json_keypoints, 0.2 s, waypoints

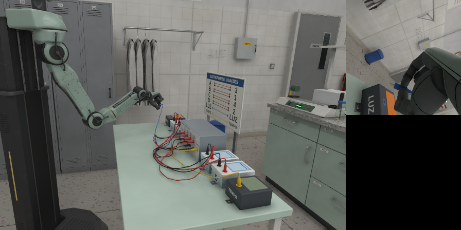R 466 608 150, 53 39 -76, -8 91 41, 0, tips 23 43 128, 26 66 131, 8 54 76, -13 52 68. Base. Camera 874 -1022 528, -18 95 -25, 98 20 3
{"arm": {"points": [402.8, 560.7, 240.3, 466.7, 598.5, 145.5, 465.1, 616.7, 153.7], "thumb": [23.0, 42.7, 128.2], "index": [25.9, 66.0, 130.5], "middle": [8.3, 53.6, 76.3], "ring": [-13.4, 52.0, 67.6]}, "base": [0.0, 0.0, 0.000]}

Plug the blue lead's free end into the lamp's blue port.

{"arm": {"points": [411.2, 567.7, 228.3, 487.3, 611.6, 146.0, 482.1, 629.5, 153.3], "thumb": [24.5, 56.8, 120.8], "index": [27.9, 52.5, 122.0], "middle": [8.3, 53.4, 76.8], "ring": [-13.4, 51.4, 67.7]}}
